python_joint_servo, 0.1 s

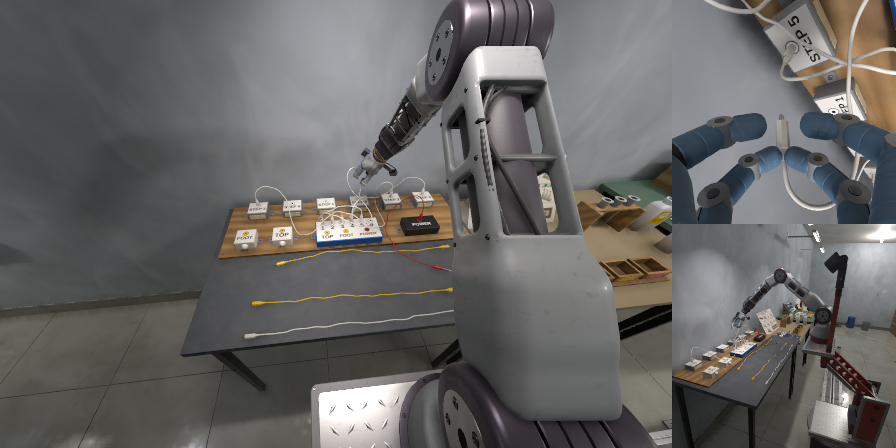R joints 6 49 85 -126 -24 -22, 989 6 204, 51 28 -81, -78 54 -31, 22, tips 18 -19 131, 18 19 130, -18 7 143, -18 -10 145. Torso joints 517. Base. Head -6 45. Camera 231 182 692, 71 -7 -70, -10 -100 0
arm.servo_j([0.098, 0.858, 1.492, -2.201, -0.413, -0.383])
arm.gripper.move(0.022)
arm.move_thumb(0.018, -0.019, 0.131)
arm.move_index(0.018, 0.019, 0.130)
arm.move_middle(-0.018, 0.007, 0.143)
arm.move_ring(-0.018, -0.010, 0.145)
torso.move(0.517)
base.move(0.000, 0.000, 0.000)
head.move(-0.100, 0.780)

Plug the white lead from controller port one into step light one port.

arm.servo_j([0.067, 0.911, 1.411, -2.255, -0.569, -0.287])
arm.move_index(0.018, 0.020, 0.131)
arm.move_middle(-0.018, -0.009, 0.134)
arm.move_ring(-0.018, 0.010, 0.134)
head.move(-0.101, 0.780)
